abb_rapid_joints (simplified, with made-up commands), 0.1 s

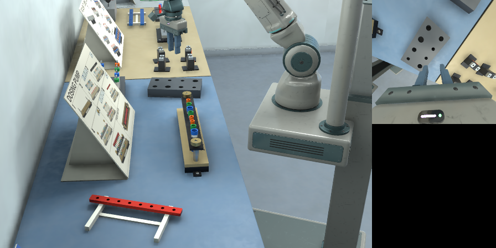R joints -10 35 -37 98 23 56 85, 557 -160 156, -1 -2 -100, 85 -52 0, 30. Torso joints 500. Base. Camera -135 1564 844, 31 -82 -48, -94 -35 -1
MoveAbsJ [-9.5,34.7,-37.4,97.6,23.3,55.8,85.4], v10, fine, tool0;
g_MoveTo 30.2;
Set_torso [500.3];
Set_base [0.0,0.0,0.0];

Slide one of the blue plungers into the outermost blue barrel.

MoveAbsJ [-6.9,34.5,-29.9,94.6,18.8,55.5,64.2], v300, fine, tool0;
